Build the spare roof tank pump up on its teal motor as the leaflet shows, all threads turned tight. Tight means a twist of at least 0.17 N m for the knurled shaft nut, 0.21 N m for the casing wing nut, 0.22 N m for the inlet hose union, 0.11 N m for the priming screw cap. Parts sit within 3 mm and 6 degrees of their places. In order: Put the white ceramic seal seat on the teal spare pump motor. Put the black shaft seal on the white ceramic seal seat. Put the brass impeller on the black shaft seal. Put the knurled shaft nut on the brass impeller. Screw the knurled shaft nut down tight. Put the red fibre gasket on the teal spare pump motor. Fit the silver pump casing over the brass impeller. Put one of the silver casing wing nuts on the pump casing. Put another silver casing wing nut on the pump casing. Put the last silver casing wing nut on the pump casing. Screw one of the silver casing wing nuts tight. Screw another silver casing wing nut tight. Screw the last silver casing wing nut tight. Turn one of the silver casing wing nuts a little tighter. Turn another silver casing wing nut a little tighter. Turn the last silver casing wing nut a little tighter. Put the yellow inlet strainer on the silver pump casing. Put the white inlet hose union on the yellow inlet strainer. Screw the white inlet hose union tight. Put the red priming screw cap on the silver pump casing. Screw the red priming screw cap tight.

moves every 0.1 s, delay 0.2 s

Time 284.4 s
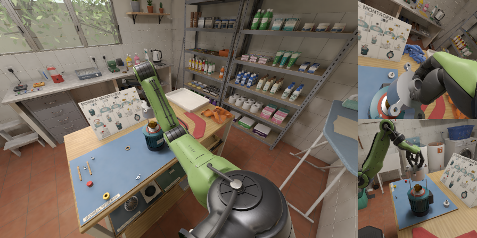C539 R458587395500600500483500599022t515530624i524567625m507567625r490543556e496592335 E453538

R501498499
R500498499 B500500507
B500500522
R498498499 B500500538
B500500543
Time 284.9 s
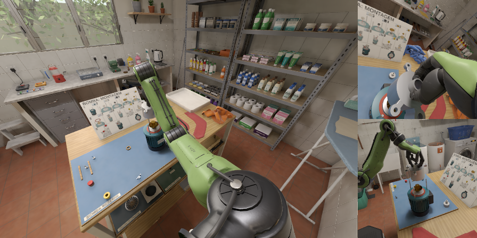C539 R458587395500600500483500599022t515530624i524567625m506567625r490543556e497592335 E453538

B500500534
B500500516
R504498499
hold
hold
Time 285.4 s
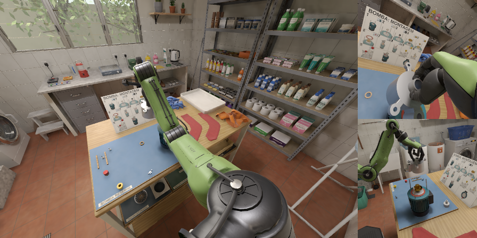C539 R458587395500600500483500599022t515530624i524567625m507567625r490543556e497592335 E453538

hold
hold
hold
hold
hold
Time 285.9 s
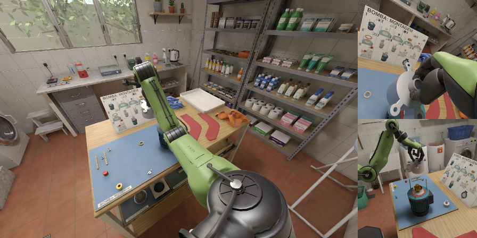C539 R458587395500600500483500599022t515530624i524567625m507567625r490543556e497592335 E453538

hold
R500497499500500500500
R500493499e500494500
R500486499e500487500
R500480499e500481500
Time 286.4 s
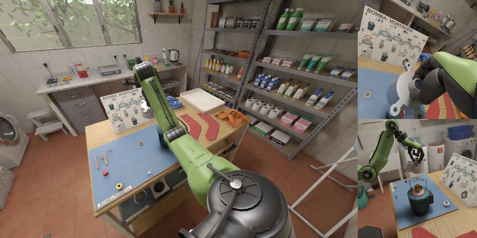C539 R458587395500600500483500599022t515530624i524567625m507567625r490543556e496592335 E453538

R500481499e500482500
R500487499e500489500
hold
hold
hold
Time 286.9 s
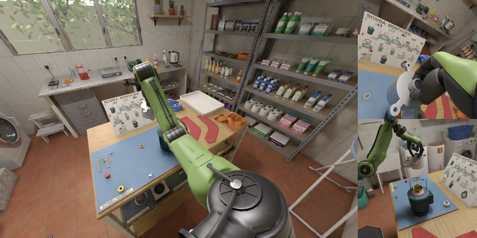C539 R457587395500600500483500599022t515530624i524567625m507567625r490543556e496592335 E453538

R501498499t501521493i498489497
hold
R507500500500501499500
R518503502501503497500
R531509504502505495500
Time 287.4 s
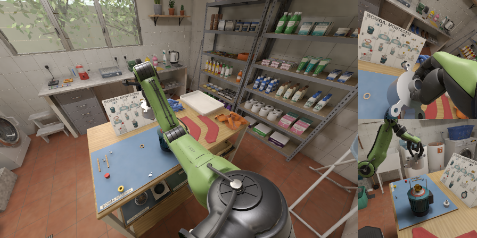C539 R458587395500600500483500599022t515530624i524567625m507567625r490543556e496592335 E453538

R541513505503506493500
R541513505503506493500
R532509504502506495500
R519504501501504497500
R508500499
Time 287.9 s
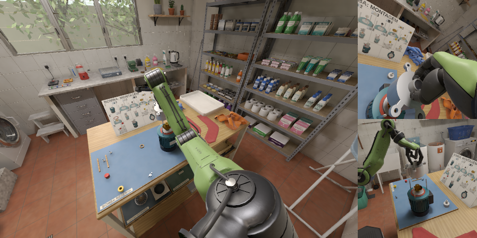C539 R475593397510599504493497600022t514530624i524567625m506567625r490543556e508597335 E453538

hold
hold
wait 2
R501498499
R501498499500500499500
hold
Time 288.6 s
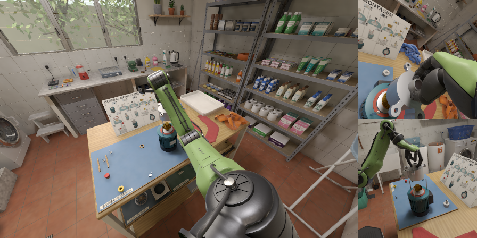C539 R479594398512599504495497600022t514530624i524567625m506567625r490543556e512599336 E453538

R501498499
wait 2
R502504500498507503500
R504511501497513506500t503521493
R503518500497510504500
R501523500499504501500
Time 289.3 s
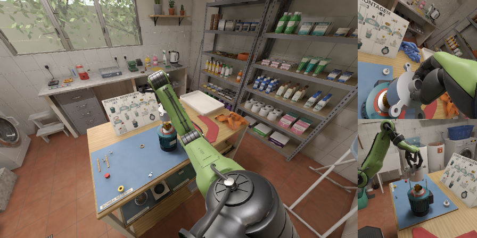C539 R479596398509600501502499600022t514530624i524567625m506567625r490543556e513599336 E453538

R500526499500501499500
R500525499
R500521499
R500515499
R500507499
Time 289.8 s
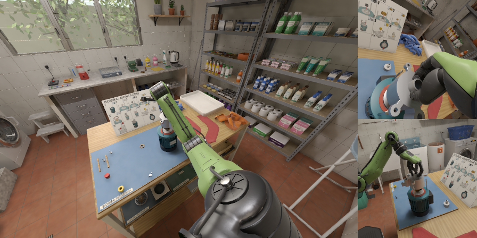C539 R480609398508600499508500600022t515530624i524567625m507567625r490543556e516604332 E453538

R500501499
hold
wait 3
R500498499
R500500499499499499500
R500501499
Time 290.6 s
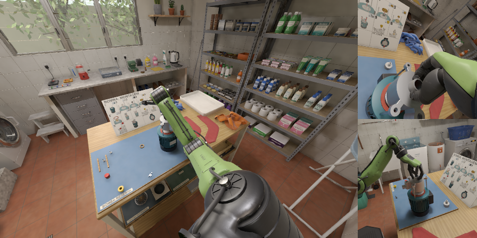C539 R480613398508600499508500600022t515530624i524567625m507567625r490543556e517607331 E453538

R500502499
R500503499
R500504499
R500504500
R500504500
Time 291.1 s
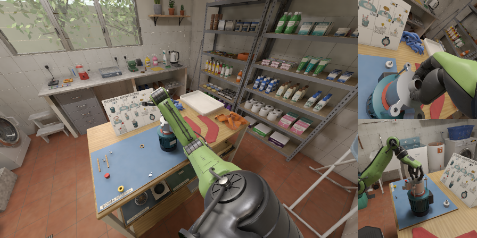C539 R480615398509600499508501600022t515530624i524567625m507567625r490543556e517607330 E453538

R500503499
R500503499500499499500
R500503499
R501504499
R500504499
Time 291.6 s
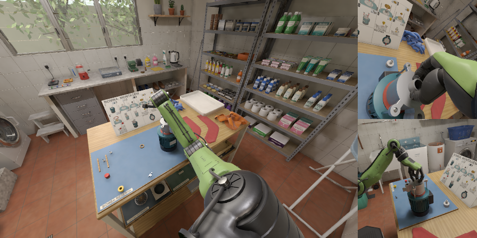C539 R480618398509600499507501600022t515530624i524567625m506567625r490543556e518609330 E453538

R500504499500501500500
R500502499
hold
R500500500500500500500
hold
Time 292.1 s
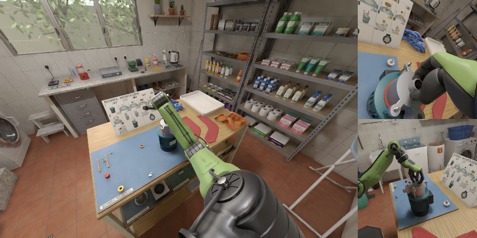C539 R480620398509600499507500600022t515530624i524567625m506567625r490543556e518610329 E453538

R500498500
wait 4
R500500499t501511497i499495499m500495499
R500501499t500501500i500499500m500499500
R501501499t500499500i500502500m500501500
Rt500497500i500503500m500503500
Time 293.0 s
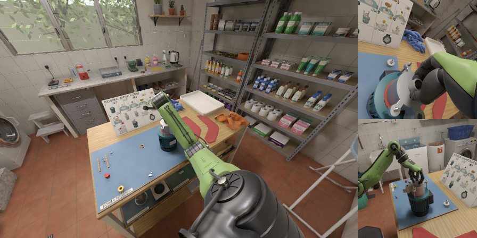C539 R480620398509600499507500600023t515530624i524567625m506567625r490543556e518610329 E453538

Rt500496500i500504500m500504500
R500501500500500500500t500491500i500508501m500508500r500499502
Rt500490500i500512500m500508499r500498506
R500501500i500513500m500505500r500497507
Ri499510500r500498506
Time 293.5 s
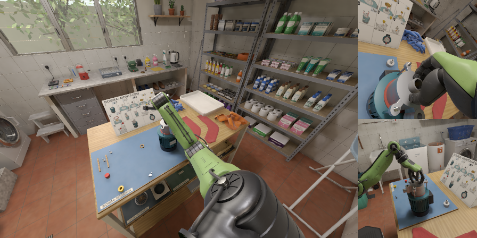C539 R480620398509600499507500600036t515522624i524573625m506574626r490542557e518610329 E453538

Ri499507500r500499504
R500499500i500504500r500500503
R500495500i500502500
R500486500i501499500
R500476500i500493500
